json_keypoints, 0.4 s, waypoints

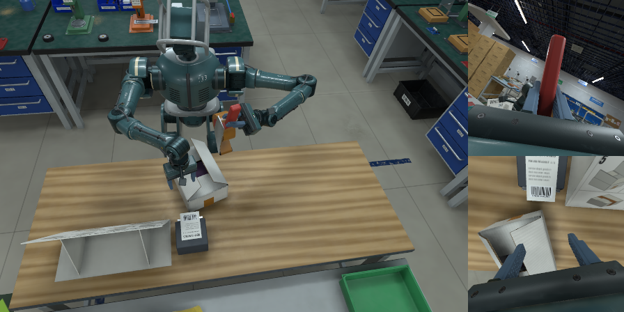R 551 -31 206, -1 -2 -100, 36 -93 2, 78. L 469 143 450, 45 -79 43, -89 -33 32, 22. Base. Camera 1177 61 1167, -61 10 -79, 9 99 5
{"right": {"points": [553.0, -28.5, 325.9, 534.0, 14.3, 205.1, 568.8, -76.9, 206.7]}, "left": {"points": [415.3, 237.4, 398.1, 450.1, 136.2, 456.4, 487.3, 150.1, 443.2]}, "base": [0.0, 0.0, 0.000]}

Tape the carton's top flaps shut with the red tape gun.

{"right": {"points": [552.6, -28.4, 326.1, 533.6, 14.4, 205.3, 568.4, -76.9, 207.0]}, "left": {"points": [415.6, 237.2, 399.0, 460.5, 139.8, 453.6, 478.3, 146.4, 447.2]}, "base": [-5.8, 7.0, 0.000]}
